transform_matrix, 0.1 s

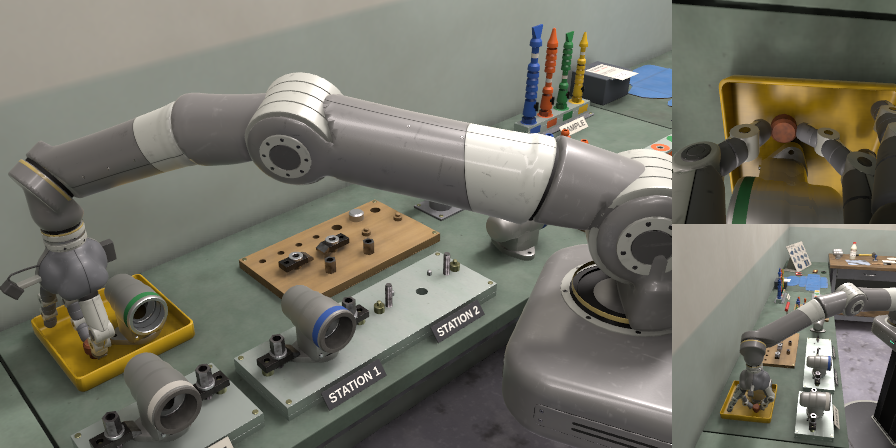R 804 148 861, 0 1 -100, 92 -39 0, 25, tips 0 -26 176, 30 98 175, 0 23 177, -30 98 176. Camera 28 748 1567, 42 -76 -50, -89 -46 -5
matrix: 0.389 0.921 0.002 0.804 0.921 -0.389 0.012 0.148 0.012 -0.003 -1.000 0.861; gripper: 0.025; thumb: 0.000 -0.026 0.176; index: 0.030 0.098 0.175; middle: 0.000 0.023 0.177; ring: -0.030 0.098 0.176

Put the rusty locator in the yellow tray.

gripper: 0.030; thumb: 0.000 -0.029 0.176; index: 0.030 0.099 0.175; middle: 0.000 0.026 0.178
